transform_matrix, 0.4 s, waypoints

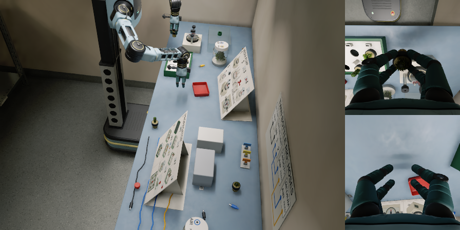R 448 -298 130, 0 1 -100, 0 100 1, 36, tips 19 -26 131, 19 26 131, -19 26 130, -19 -26 131. L 324 240 167, 0 0 -100, 0 100 0, 16, tips 19 16 130, 19 -17 131, -19 -19 131, -19 18 131. Base. Camera 599 -1849 1425, -9 69 -71, 99 15 2
right matrix: -1.000 0.004 0.002 0.448 0.004 1.000 0.006 -0.298 -0.002 0.006 -1.000 0.130; gripper: 0.036; thumb: 0.019 -0.026 0.131; index: 0.019 0.026 0.131; middle: -0.019 0.026 0.130; ring: -0.019 -0.026 0.131
left matrix: -1.000 -0.004 0.001 0.324 -0.004 1.000 0.002 0.240 -0.001 0.002 -1.000 0.167; gripper: 0.016; thumb: 0.019 0.016 0.130; index: 0.019 -0.017 0.131; middle: -0.019 -0.019 0.131; ring: -0.019 0.018 0.131
base: 0.000 0.000 0.000

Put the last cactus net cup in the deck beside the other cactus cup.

right matrix: -1.000 0.005 0.002 0.385 0.005 1.000 -0.001 -0.457 -0.002 -0.001 -1.000 0.130
left matrix: -1.000 -0.003 -0.001 0.322 -0.003 1.000 -0.002 0.239 0.001 -0.002 -1.000 0.167; gripper: 0.002; thumb: 0.018 0.006 0.127; index: 0.019 -0.001 0.124; middle: -0.019 -0.004 0.125; ring: -0.019 0.004 0.126
